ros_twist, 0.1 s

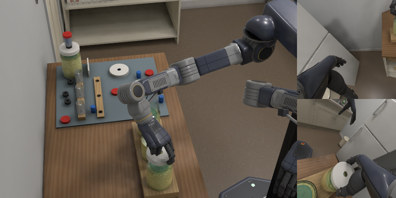R 610 -82 1051, 0 0 -100, -24 97 0, 84, tips 15 -2 125, 24 98 127, 6 97 125, -10 42 56, -22 41 51. L 356 237 1083, 0 0 -100, -94 -34 0, 96, tips 15 12 123, 21 -106 124, 4 -106 125, -13 -107 122, -28 -104 102. Base. Camera 1147 697 2158, -39 -62 -67, -84 54 0

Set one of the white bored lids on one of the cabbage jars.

right_twist: {linear: {x: -0.003, y: 0.001, z: -0.019}, angular: {x: 0.00, y: 0.00, z: 0.00}}
right_gripper: {position: 0.070}
right_thumb: {thumb_x: 0.000, thumb_y: 0.000, thumb_z: 0.000}
right_index: {index_x: 0.000, index_y: 0.000, index_z: 0.000}
right_middle: {middle_x: 0.000, middle_y: 0.000, middle_z: 0.000}
right_ring: {ring_x: 0.000, ring_y: 0.000, ring_z: 0.000}
right_little: {little_x: 0.000, little_y: 0.000, little_z: 0.000}
left_twist: {linear: {x: 0.000, y: 0.000, z: 0.000}, angular: {x: 0.00, y: 0.00, z: 0.00}}
left_gripper: {position: 0.096}
left_thumb: {thumb_x: 0.000, thumb_y: 0.000, thumb_z: 0.000}
left_index: {index_x: 0.000, index_y: 0.000, index_z: 0.000}
left_middle: {middle_x: 0.000, middle_y: 0.000, middle_z: 0.000}
left_ring: {ring_x: 0.000, ring_y: 0.000, ring_z: 0.000}
left_little: {little_x: 0.000, little_y: 0.000, little_z: 0.000}
cmd_vel: {linear: {x: 0.000, y: 0.000}, angular: {z: 0.00}}
